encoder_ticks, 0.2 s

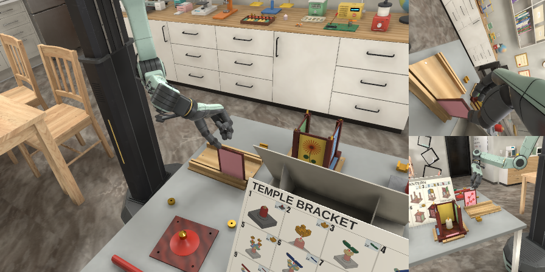R joints 48 14 93 48 -106 -126, 513 -241 189, 50 -7 -87, 14 99 0, 34, tips 19 30 148, 31 83 150, 8 82 150, -13 48 80. Torso joints 766. Base. Camera 875 -981 824, -40 69 -60, 90 42 -11
2589,2208,3102,2598,844,618,34,19,30,148,31,83,150,8,82,150,-13,48,80,766,0,0,2048

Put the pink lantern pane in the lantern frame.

2580,2216,3062,2590,872,601,30,19,32,148,31,80,150,8,80,150,-13,48,80,766,0,0,2048
